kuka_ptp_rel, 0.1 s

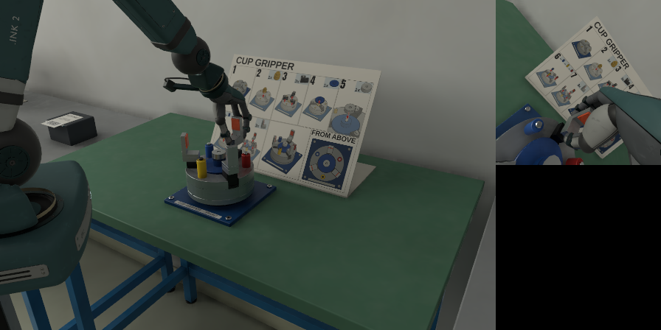R joints -32 13 126 3 -12, 470 266 132, 9 -9 -99, 75 66 1, 30, tips 15 23 124, 24 68 126, 6 69 125. Torso joints 626. Base. Camera 282 -649 505, 21 88 -43, 97 -24 -3

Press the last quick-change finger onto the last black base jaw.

PTP_REL {A1 -0.12, A2 0.26, A3 0.00, A4 -0.26, A5 0.09}
GRIP(15.8)
